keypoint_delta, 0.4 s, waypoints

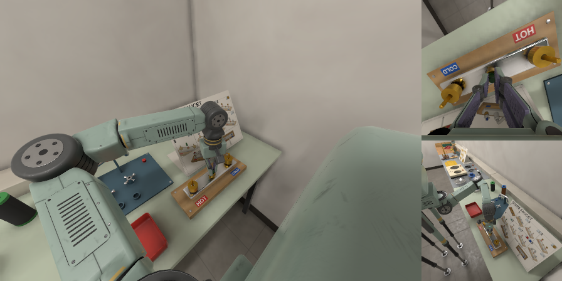R 7 453 375, 0 100 0, -95 0 -31, 10. Base. Camera 534, 0 63 78, 100 0 0

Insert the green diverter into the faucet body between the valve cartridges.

R500501500539500513461500487 B500500500
